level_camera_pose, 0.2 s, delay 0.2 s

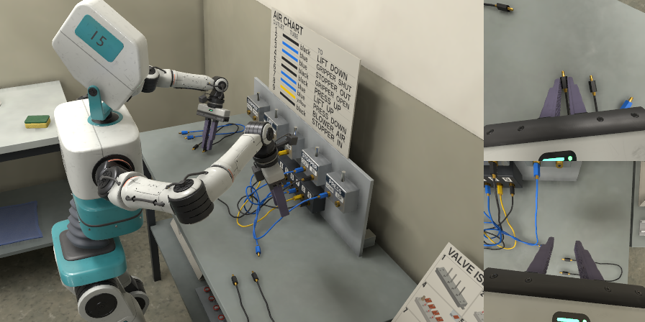R 119 931 1269, 27 96 7, 26 0 -97, 45. L -136 1125 1945, -20 92 -34, -87 0 50, 14. Base. Camera 2010, 0 52 85, 100 -1 0
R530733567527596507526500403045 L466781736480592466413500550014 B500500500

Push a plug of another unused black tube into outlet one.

L471768731496592461401500511000
